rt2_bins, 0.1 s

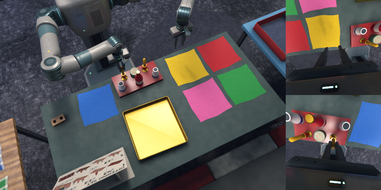R 449 65 158, 0 0 -100, 0 -100 0, 17. L 484 459 227, 1 0 -100, 0 -100 0, 44. Base. Camera 1146 -39 1274, -38 13 -92, 41 91 -4

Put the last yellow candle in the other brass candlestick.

0 128 128 127 128 128 128 228 128 128 128 128 128 128 168 128 128 128
